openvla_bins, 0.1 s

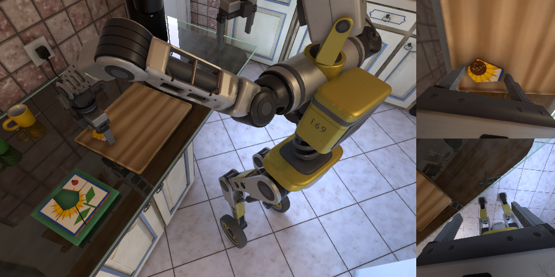R 88 -347 768, -3 58 82, 81 -46 36, 110. L -356 -19 767, -3 58 81, 80 51 -33, 88. Base. Camera 1551, 3 -58 -82

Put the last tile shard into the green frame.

128 128 128 128 128 128 255 128 128 128 128 128 128 158 128 128 128
